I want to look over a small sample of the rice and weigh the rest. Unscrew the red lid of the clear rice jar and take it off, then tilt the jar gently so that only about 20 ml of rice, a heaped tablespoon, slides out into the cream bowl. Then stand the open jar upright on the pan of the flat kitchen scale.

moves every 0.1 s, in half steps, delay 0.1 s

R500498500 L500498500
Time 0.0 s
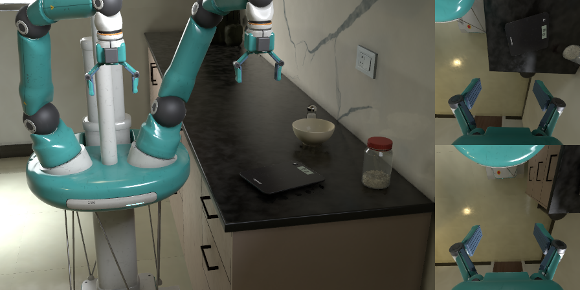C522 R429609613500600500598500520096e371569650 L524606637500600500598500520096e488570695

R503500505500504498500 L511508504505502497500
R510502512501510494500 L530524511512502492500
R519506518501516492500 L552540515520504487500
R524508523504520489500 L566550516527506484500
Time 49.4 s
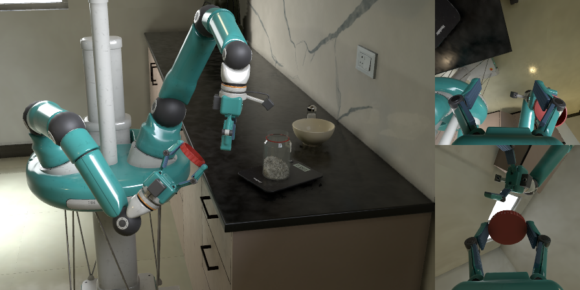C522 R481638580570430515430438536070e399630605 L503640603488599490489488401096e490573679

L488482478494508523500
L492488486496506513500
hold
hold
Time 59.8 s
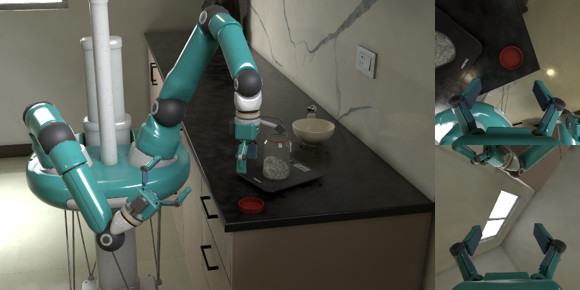C522 R470648578570430514430438536095e393636601 L516662620501600499469500405096e494574682

hold
hold
hold
hold
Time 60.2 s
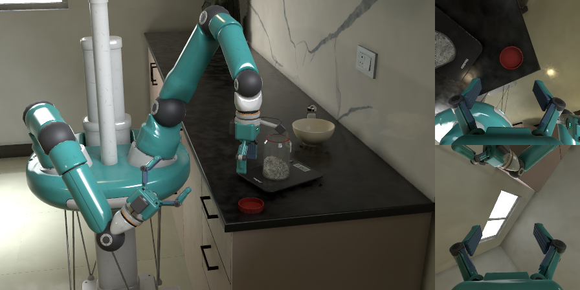C522 R470648578570430514430438536095e393636601 L516662620500600499469500405096e494574682

hold
hold
hold
hold
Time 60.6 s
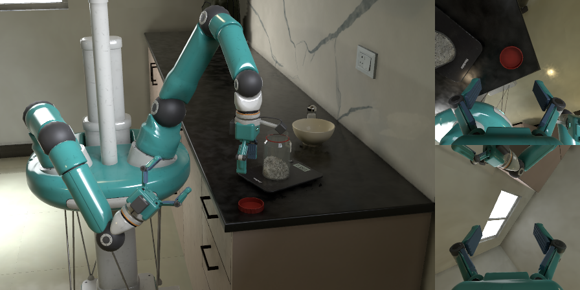C522 R470648578570430514430438536095e393636601 L516662620500600499469500405096e494574682

done
